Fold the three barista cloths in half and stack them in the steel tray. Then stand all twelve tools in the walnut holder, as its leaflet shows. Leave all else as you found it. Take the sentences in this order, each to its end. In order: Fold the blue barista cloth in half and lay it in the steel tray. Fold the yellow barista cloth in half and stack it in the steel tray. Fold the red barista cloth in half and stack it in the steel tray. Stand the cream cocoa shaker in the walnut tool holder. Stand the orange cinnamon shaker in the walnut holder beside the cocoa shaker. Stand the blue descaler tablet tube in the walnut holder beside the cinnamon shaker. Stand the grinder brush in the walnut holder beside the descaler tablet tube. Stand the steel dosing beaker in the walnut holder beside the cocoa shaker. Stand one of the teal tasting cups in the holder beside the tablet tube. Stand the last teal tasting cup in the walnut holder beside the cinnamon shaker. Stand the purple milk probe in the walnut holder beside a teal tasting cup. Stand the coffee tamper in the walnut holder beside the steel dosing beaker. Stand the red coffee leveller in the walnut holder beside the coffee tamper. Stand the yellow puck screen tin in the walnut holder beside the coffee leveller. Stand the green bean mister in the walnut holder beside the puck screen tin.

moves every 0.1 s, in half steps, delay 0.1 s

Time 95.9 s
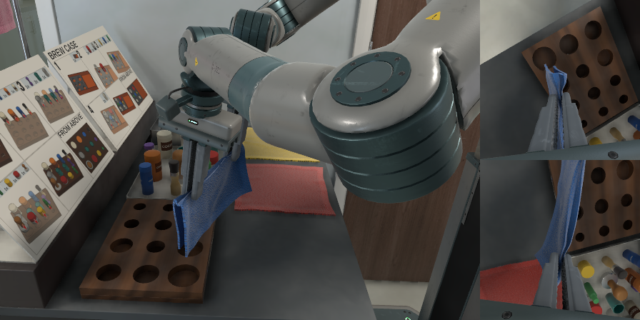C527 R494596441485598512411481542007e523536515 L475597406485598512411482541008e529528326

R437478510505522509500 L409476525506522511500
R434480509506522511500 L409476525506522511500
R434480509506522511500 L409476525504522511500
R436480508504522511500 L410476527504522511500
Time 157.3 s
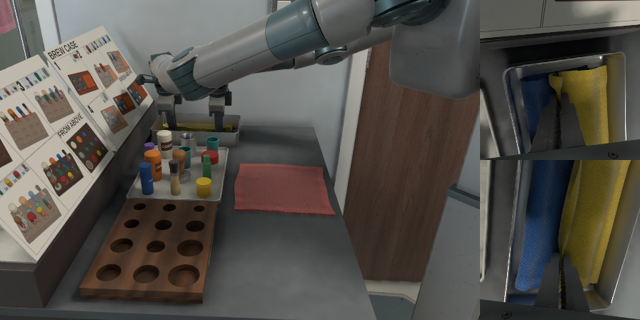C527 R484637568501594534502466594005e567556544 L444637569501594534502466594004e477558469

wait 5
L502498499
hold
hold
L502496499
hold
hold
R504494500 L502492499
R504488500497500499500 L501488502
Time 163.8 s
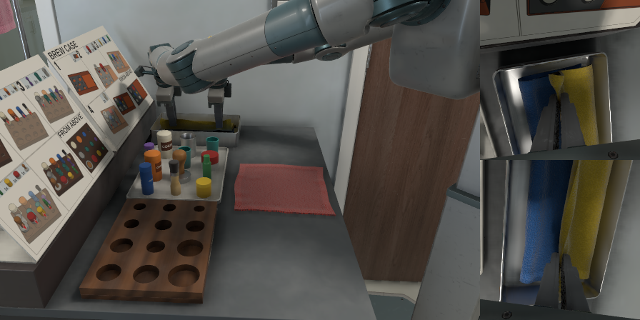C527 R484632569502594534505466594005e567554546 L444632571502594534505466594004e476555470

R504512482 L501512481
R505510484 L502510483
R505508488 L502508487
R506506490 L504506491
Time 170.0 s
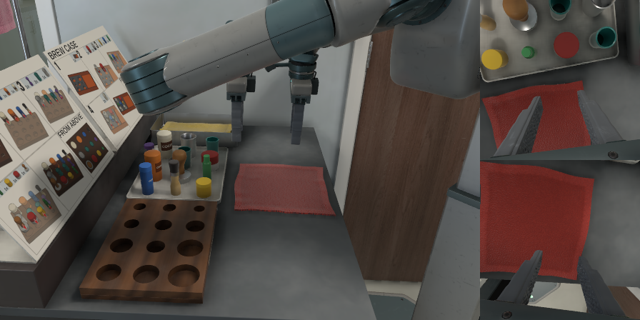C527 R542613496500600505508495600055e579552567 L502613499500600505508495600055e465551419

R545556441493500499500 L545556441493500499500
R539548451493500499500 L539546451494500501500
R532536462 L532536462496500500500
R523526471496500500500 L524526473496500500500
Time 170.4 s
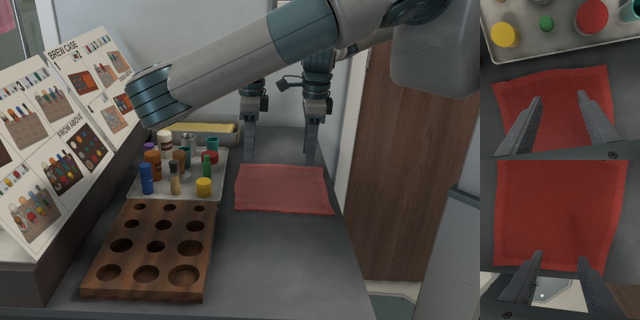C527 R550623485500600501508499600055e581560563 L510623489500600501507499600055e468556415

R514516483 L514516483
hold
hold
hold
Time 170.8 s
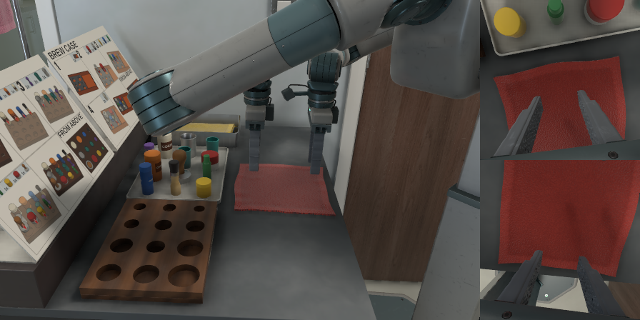C527 R551625483500600500508500600055e582562562 L511625487500600500508500600055e468557415

hold
R503510501 L503508501
R503524501 L503522501
R501542502 L501542502
R499554503e513520499 L499554503
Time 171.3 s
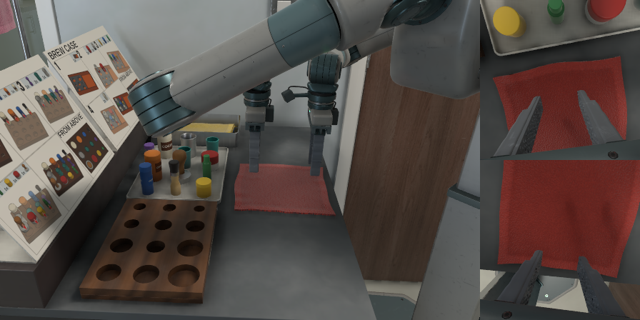C527 R551628483500600500508500600055e583564562 L511628487500600500507500600055e469558414

R500558504e513520499 L501558502
R500554504 L501554502
R502544504 L501542502
R501532502 L500532500
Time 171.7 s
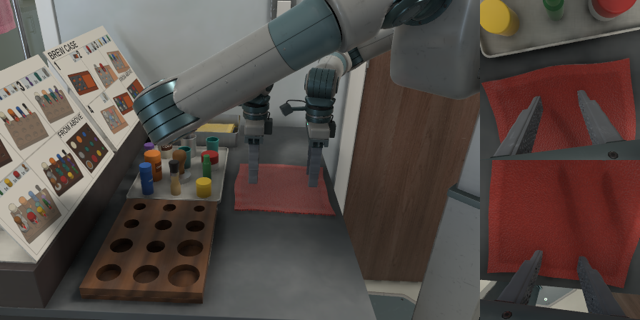C527 R551637484501600500508500600055e585567561 L511637488500600499508501600055e471562414

L500518500
R502508499
hold
hold
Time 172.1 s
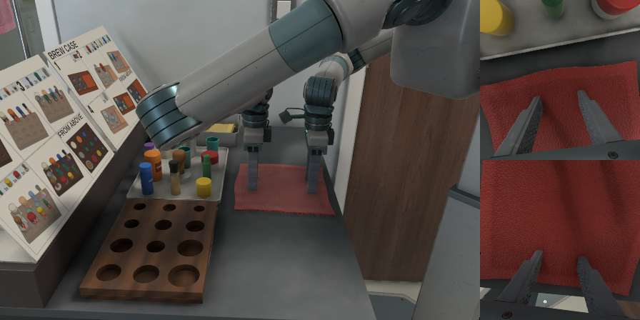C527 R550641484500600500508500600055e586568561 L511641488500600500508500600055e472563414

hold
L503498501500502500500
R503500501 L503500501
R503502501 L503502501
R503504501 L502504499
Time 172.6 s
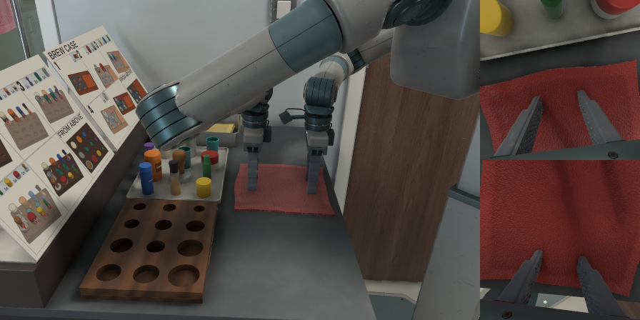C527 R550641484500600500508500600055e586568561 L511641488500600500508500600055e472563414

R502506499 L502504499
R502506499 L502504499
R502506499 L502504499
R502504499
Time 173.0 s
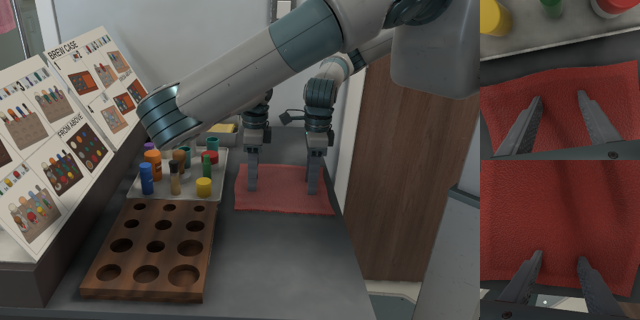C527 R550641484500600500508500600055e586569561 L511641488500600500508500600055e472563414

hold
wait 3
R502502499499500503492 L502504499500500500492
hold
R503502501500500500500 L504502498
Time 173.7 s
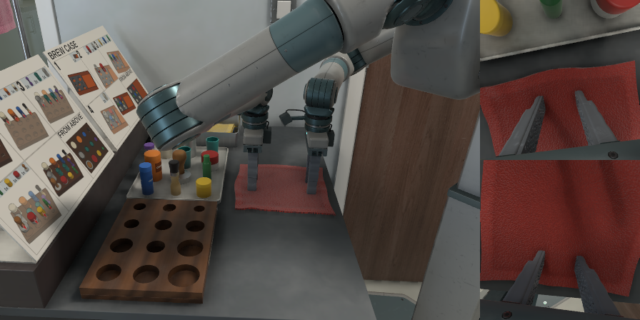C527 R550641484499600500508500600048e586569561 L511641488500600500508500600048e472563414

hold
R503504501500500500491 L504502498500500500490
L504504498500500500490
hold
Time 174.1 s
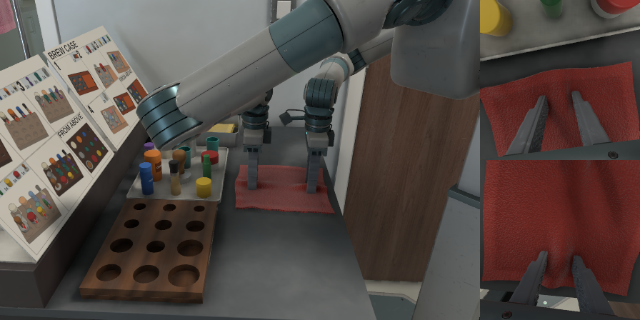C527 R550641484500600500508500600039e586569561 L511641488500600500508500600038e472563413

R503502501
R503502501500500500492 L502502499500500500493
hold
R503504501
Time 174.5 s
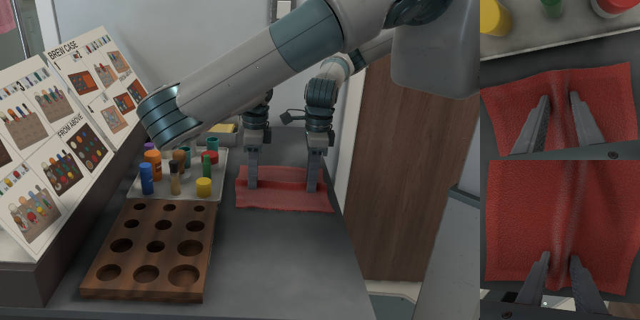C527 R550641484499600500508500600032e586569561 L511641488500600500508500600032e472563413

L502504499
R503504501500500500491 L502504499498500501490
L502504499498500501490
hold
L502502499
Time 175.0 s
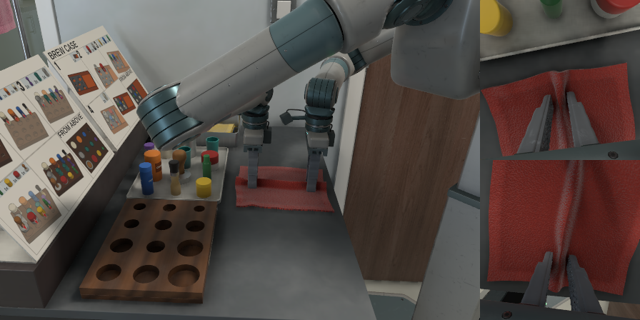C527 R550641484499600499508501600023e586569561 L511641488500600500508500600023e472563414

R503504501500500500492 L502502499500500500492
hold
hold
L504504498
R503502501502500499492 L504504498500500500493
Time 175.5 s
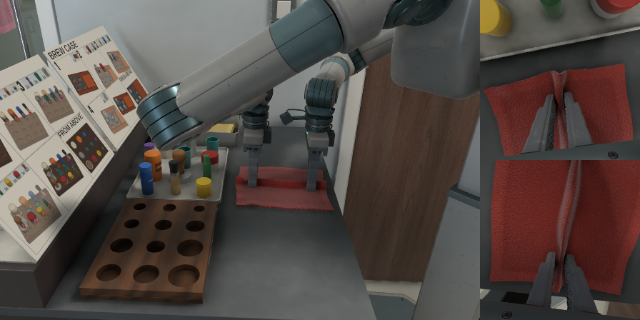C527 R550641484499600499508501600016e586569561 L511641488500600500508500600015e472563414

hold
R503504501 L502502499
R503504501500500500500
hold
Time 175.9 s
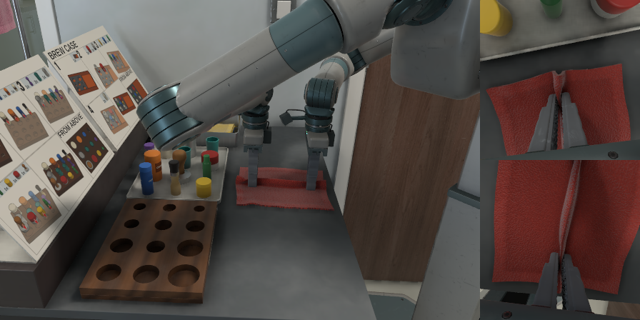C527 R550641484500600500508500600007e586569561 L511641488500600500508500600008e472563414

L502504499
hold
hold
hold
L502502499
hold
hold
L502504499
hold
hold
hold
L502502499
hold
hold
L502504499
hold
hold
hold
L502502499
hold
L502504499
hold
hold
L502502499
hold
hold
L502504499
hold
hold
hold
L502502499
hold
L502504499
hold
hold
L502502499
hold
hold
L502504499
hold
hold
hold
hold
L502502499
hold
hold
L502504499
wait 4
R503490501 L502490499500498500500
R503476501 L501476497
R502454499502500499495 L501456497500498500495
R502436499 L502436499
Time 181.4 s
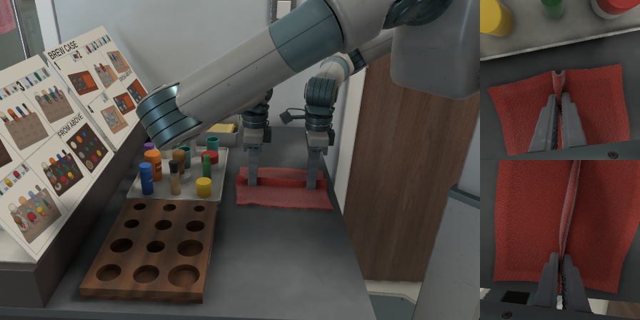C527 R550639484500600500508500600006e585568562 L510640488500600500508500600005e471562413

R502420499 L500420500
R500412500 L500410500
R498408501 L496406502
R495406503 L494406501
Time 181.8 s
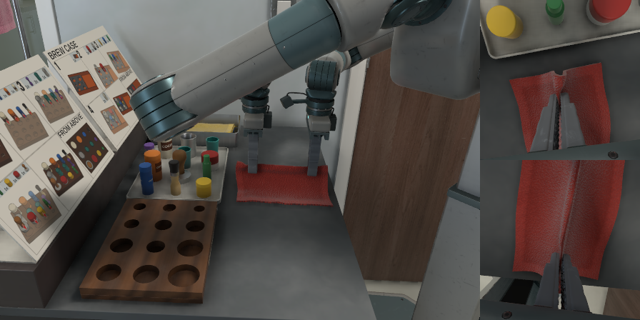C527 R550627484500600500508500600005e582562562 L510627487500600500507500600005e468556414

R490406503e470444507 L489406504
R482406505e463422511 L484406504
R476410506e460404515 L476408506
R471412509500498500500e467410514 L470410507498498501500
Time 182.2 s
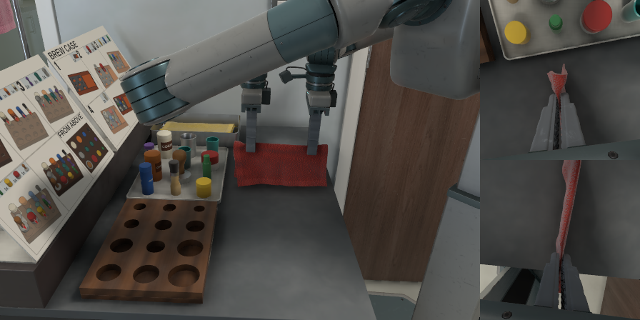C527 R548611485500600500508500600005e576550564 L508611488500600500507500600005e465549416

R464416513e475422512 L465416510
R458420519e482438508 L458420514500498500500
R451426527500498500500 L451426523500498500500
R447434536e490430515 L445434533
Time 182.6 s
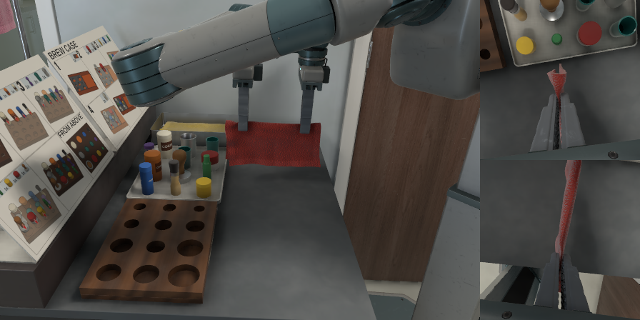C527 R541597487500600500507500600005e572538566 L501597490500600500507500600005e462541416

R442448548504498500500e489412517 L441446546504498500500
R439460559509498500500 L440460556510498501500
R440474565513498499500 L439474563514498501500
R440482570513500499500 L437484569514498501500
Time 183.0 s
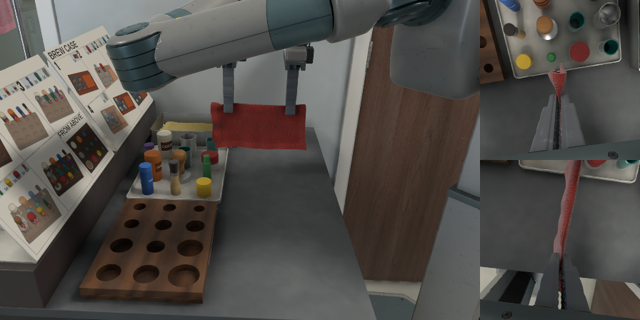C527 R531589496501600503506497600005e570525568 L491589498501600503506497600005e460537419

R442490573513500499500 L439492572514500501500
R441494576514500501500 L441494576514500501500
R442498578514500501500 L442496578514500501500
R442498578514500501500 L440496577514500501500
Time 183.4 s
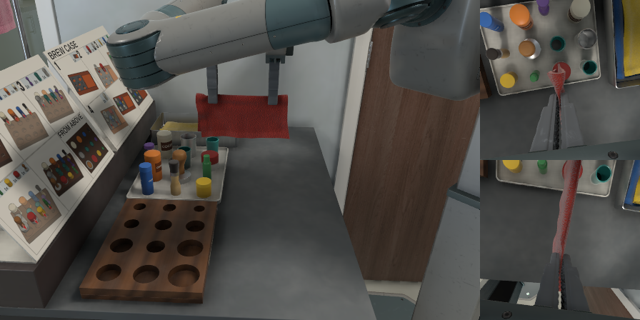C527 R520587507501599510506490599005e570521569 L480588510501599510505490599005e460538423

R442498578514500501500 L441496576514500501500
R443498575516500500500 L441498576516500500500
R444500577516500500500 L441498576516500500500
R445500578516500500500 L444500577514500501500
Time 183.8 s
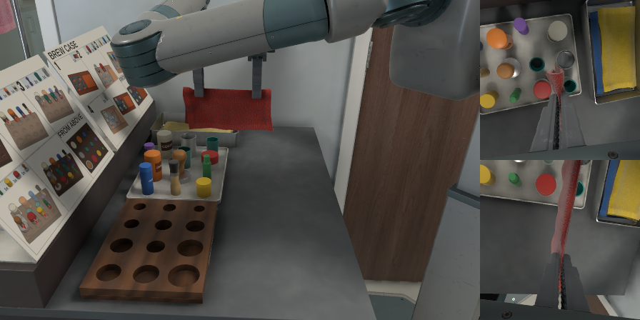C527 R510587520502598518506482598005e569518568 L470588523502598517505483598004e460539429

R450502583514500501500e489482488 L448500579514498501500
R453502585516500500500 L452502583516498500500
R459504587516500500500 L457504588517498502500
R464508588518498499500 L462506589519500501500
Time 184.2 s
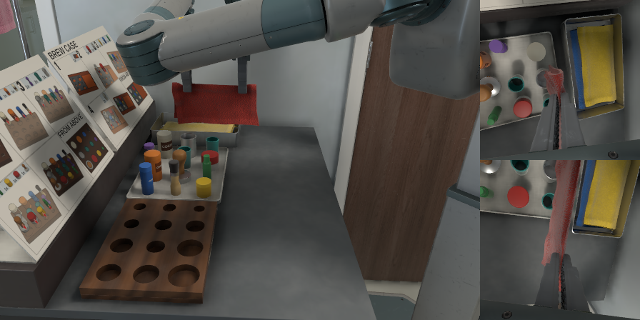C527 R500588536502596526506473596005e568515566 L460588538502597526505474596004e461540437

R468510591519498501500 L468508591520500503500
R472512593521500500500 L471510592521500500500
R477514595521500500500 L474512594521500500500
R479514594521500500500 L476512593521498500500
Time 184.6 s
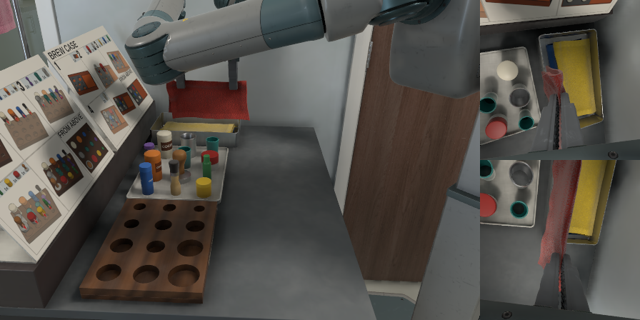C527 R495590549503594535505465594005e568515566 L455590551503594534505466594004e463542446

R479514594521500500500 L476512593519498501500
R479514594521500500500 L478512592520498503500
R480514596521500500500 L479512594522500502500
R481516595521498500500 L479514594522500502500
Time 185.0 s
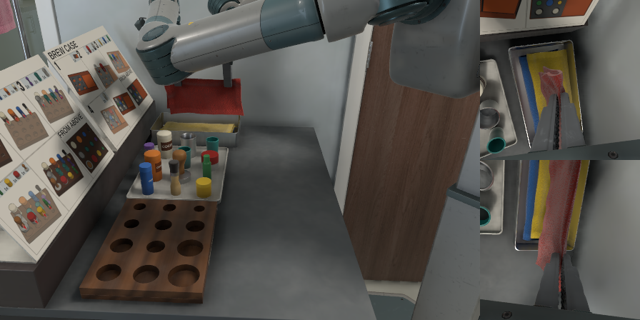C527 R491592565503590544505455589005e567517564 L450593567503590544504456590004e466545456

R483518594521498500500 L481516593521500500500
R485520593520500498500 L482518592519498501500
R488520589518500499500 L485518588516498500500
R491520583516500500500 L488520582516498500500
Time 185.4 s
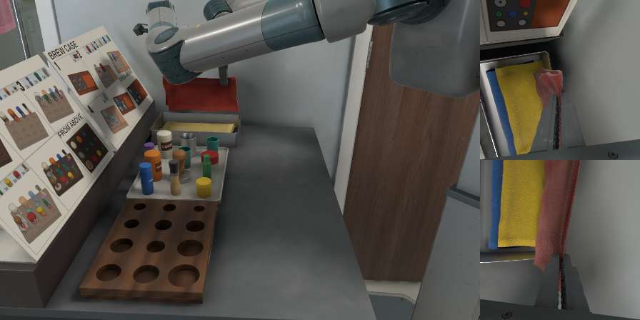C527 R487596580504585553505447584005e566520562 L447596583504585553504447585004e471547467

R494518572514498501500 L491518571514498501500
R497518561513498499500 L493516558513498502500
R498514547 L496510546510500501500
R500510532509500500500 L498506533507500501500
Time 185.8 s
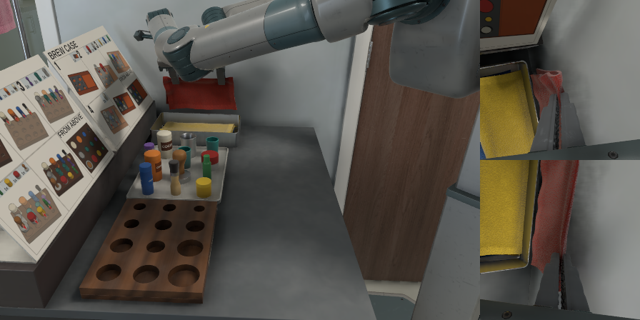C527 R485599593504581559504441580005e565523560 L445600595504581559504441580004e476548476

R501504518 L499502519
R504502507 L502500508
hold
hold
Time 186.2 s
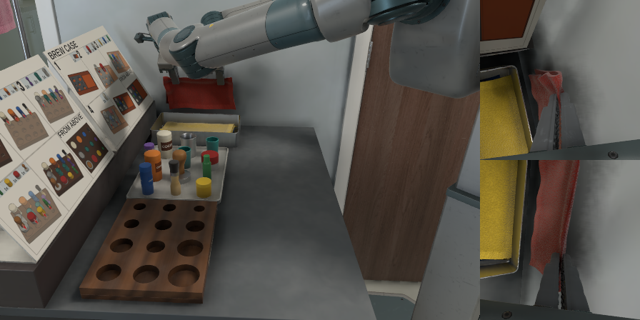C527 R484600596504579561504439579005e565524559 L444601598504579561504439579004e477548479

hold
hold
hold
R504498500
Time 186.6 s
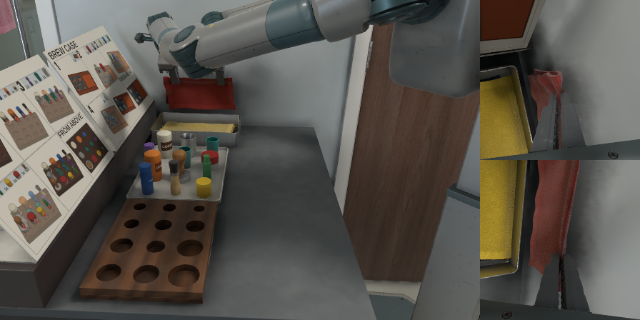C527 R484600596504579561504439579005e565524559 L444601598504579561504439579004e477548479

hold
hold
hold
R504502500 L504500500503500501500
R504510498 L504506500
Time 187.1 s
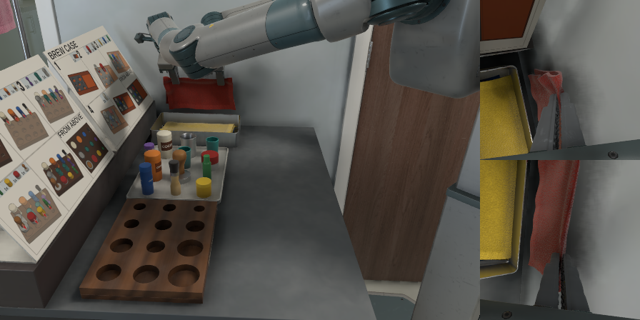C527 R484600596504579561504439579005e565525559 L444601598504579561504439579004e477548479

R504518498 L504514500
R504524498501500502500 L502520499
R504528500 L503526501503500501500
R504532500 L504530500
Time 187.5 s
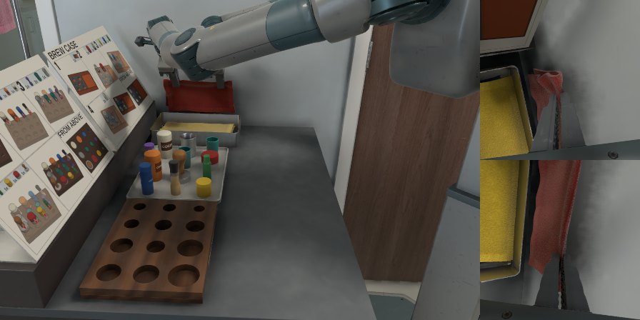C527 R484604596504579561504439579005e564527558 L444604598504579561504438579004e478550479

R505534497 L504534500
R504534495 L503534496
R503532489498500501500 L501534490
R505532484496500502500 L502530483496498502500
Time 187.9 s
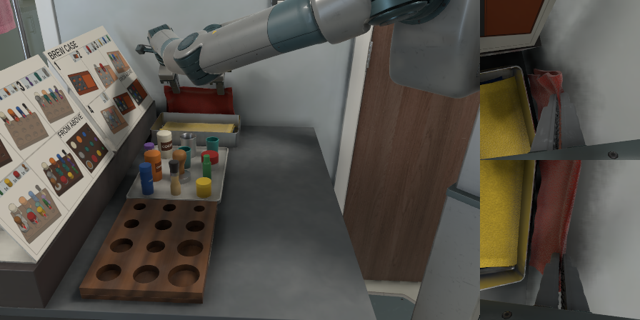C527 R484611595504579561505439579005e564532555 L444611598504579562504438578004e480553479

R504526475494500501500 L502526474494500501500
R503522469491500500500 L503520469489500501500
R503518464489500501500 L503518464489500501500e491496491
R505516463489500501500e493506488 L504516461489500501500e488498491
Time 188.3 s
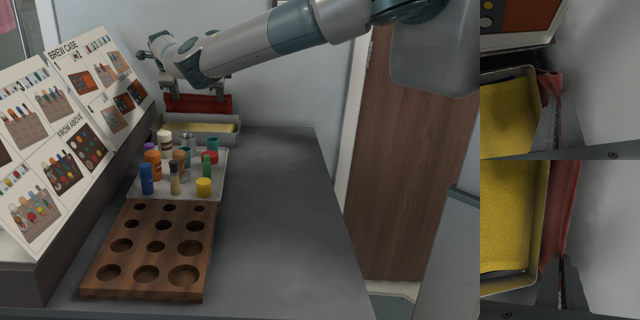C527 R484615591503582557505443582005e564534554 L444615593503582558504442581004e479554477

R505516463489500501500 L501516461489500501500
R504514461489500501500 L501514461489500501500
R503516460489500501500 L502516462489500501500
R504516461489500501500 L504516461489500501500
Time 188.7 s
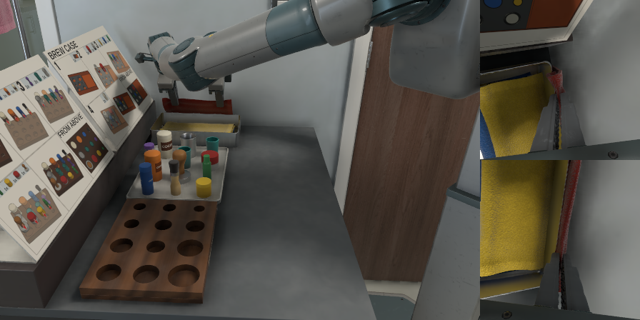C527 R484618585503585552505448585005e564534554 L444618587502585553505447585004e477554473

R504516461489500501500 L501516461491500500500
R502514462489500501500 L501514461491500500500
R504514461488500500500 L501514461488500500500
R503514460488500500500 L501514461488500500500
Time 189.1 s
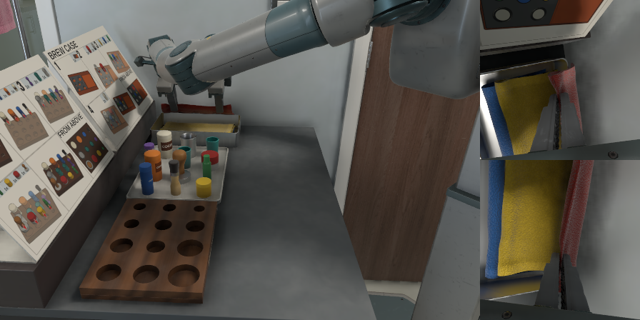C527 R484621579502588547505453588005e564536553 L444621581502587548505452587004e475555469

R503514460489500501500 L504514461489500501500
R503514460489500501500 L504512461489500501500
R504512461489500501500 L503512460489500501500
R504512461489500501500 L501512461488500500500
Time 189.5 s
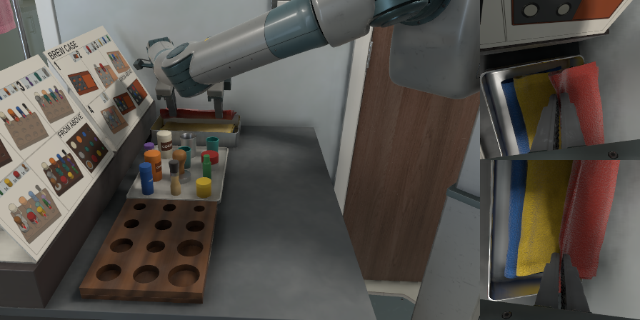C527 R484624572502591542505458591005e564537552 L444624574502590543505457590004e474555466

R502516462489500501500 L502516462488500500500
R503520464489500501500 L502520467489500501500
R502524471491500500500 L502524471491500500500
R505526479493500499500 L502526478492500502500
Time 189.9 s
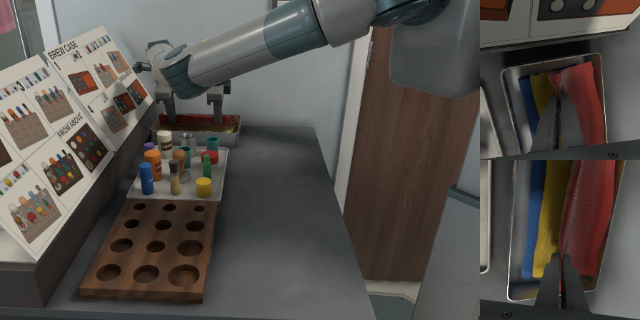C527 R483628566502593537505463593005e564540551 L443628568502593538505462592004e474556464

R504524486494500501500 L501524486494500501500
R505520493 L502520492
R505516497 L503516496496500500500
R504512498 L504512498
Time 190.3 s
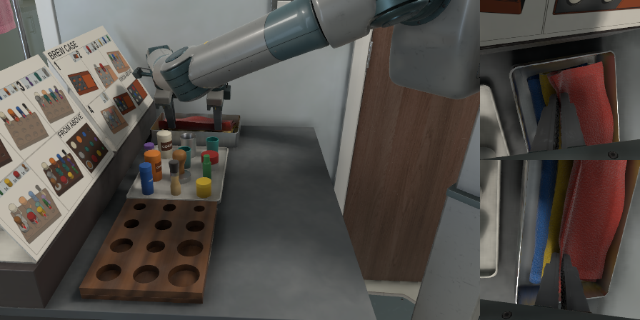C527 R483632565501594535506465594005e564542549 L443631567502593536505464593004e474557464

R504506498 L504506498
hold
hold
hold
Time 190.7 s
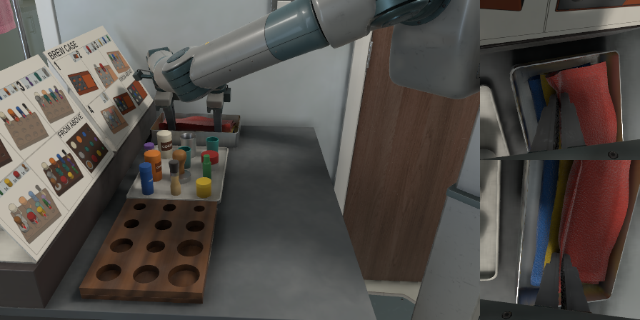C527 R483633564501594535506465594005e564543548 L443633567502594535505465594004e475557465

hold
R504496495497500499500 L502496495
R505496493 L501496490
R505496488 L502496487498500501500
R506496485 L503496485
R506496485 L504496486497500499500
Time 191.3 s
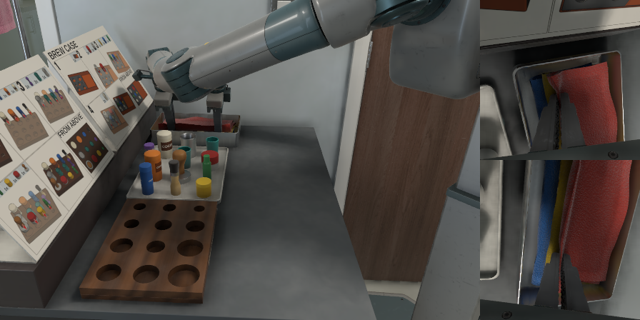C527 R483633563502594534505466594005e563543548 L443632566502594535505465594004e474558463

R505496488 L503496489
L503496494
hold
hold
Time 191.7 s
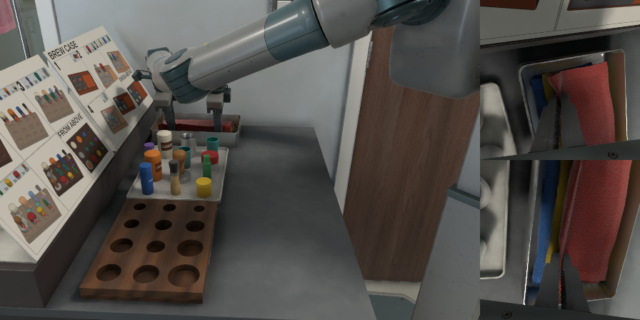C527 R483632562502594534505466594005e563543548 L443632564502594534505466594004e474558462

R504496498499500498515 L502498499500500500515
R505494497 L502496499
R503488494 L502490495
R504480491 L502482492
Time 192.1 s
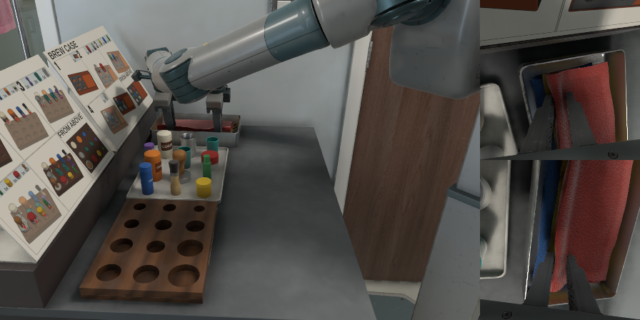C527 R483632561503594534505466594020e563543547 L443632564502594534505466594019e474557462

R505468488e496480505 L504468486499502503500
R505458484500500500505e495474507 L505458484501502502505
R505450484e497468511 L504448482
R503442485500500500506 L502442483500500500506
